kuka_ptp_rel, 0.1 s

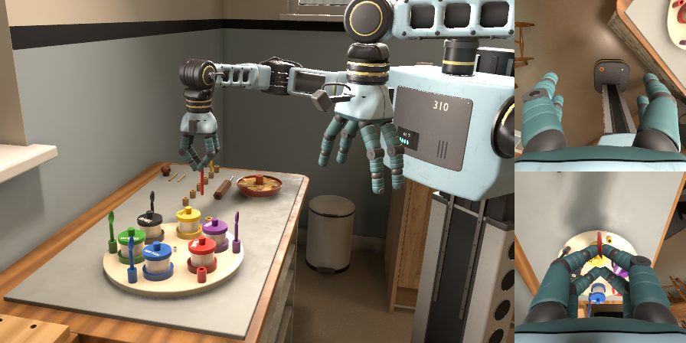R joints 93 68 -86 96 -89 97 68, 481 -368 200, 0 -1 -100, -77 64 -1, 0, tips 18 -8 131, 19 8 131, -19 5 130, -19 -5 130. L joints 143 37 -119 106 -50 87 -34, 411 139 335, 0 0 -100, 0 -100 0, 112, tips 19 66 131, 19 -66 131, -19 -66 131, -19 66 131. Torso joints 667. Base. Camera 864 659 561, -44 -83 -33, -89 46 2

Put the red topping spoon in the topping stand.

R: PTP_REL {A1 -0.02, A2 -3.95, A3 0.32, A4 -1.50, A5 0.00, A6 0.24, A7 2.47}
